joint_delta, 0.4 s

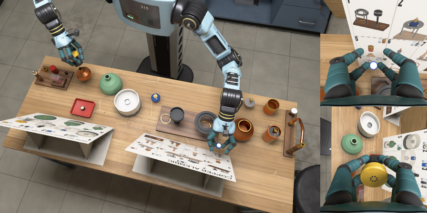R joints 84 82 -70 133 -75 66 -150, 408 -182 260, 29 49 -82, 87 22 44, 17, tips 19 -16 130, 19 17 130, -19 17 130, -19 -16 131. L joints 1 44 31 108 43 -83 93, 497 535 183, 65 16 -74, 23 -97 -1, 42, tips 19 29 131, 19 -29 131, -19 -16 130, -19 17 130. Torso joints 636. Base. Camera 800 476 1214, -33 -21 -92, -43 90 -5

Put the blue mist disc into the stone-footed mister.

R501500501500501501500485t499511496i504484494m504482493r504518492 L450462470656580468461501t500500500i500499500m500511496r500489496 T499 B500500500
